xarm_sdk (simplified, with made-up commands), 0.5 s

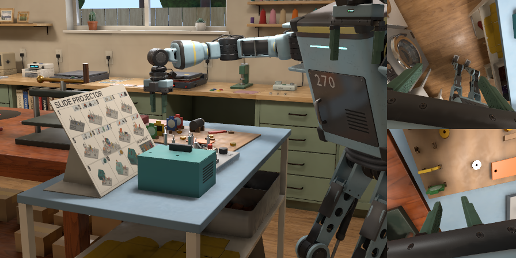R 481 -596 934, 0 1 -100, -61 79 1, 39. L 333 313 1198, 0 0 -100, 15 -99 0, 110. Base. Camera 1175 1206 1282, -42 -88 -22, -90 43 0
right.set_servo_cartesian([481.2, -595.9, 933.8, 179.6, 0.4, -142.4])
right.set_gripper_position(299)
left.set_servo_cartesian([332.6, 313.3, 1197.9, 179.8, 0.1, 8.5])
left.set_gripper_position(850)
base.move(0.0, 0.0, 0.0)

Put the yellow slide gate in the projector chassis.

right.set_servo_cartesian([464.3, -661.4, 907.9, 179.7, 0.3, -142.6])
left.set_servo_cartesian([332.6, 313.3, 1197.9, 179.9, 0.1, 8.5])
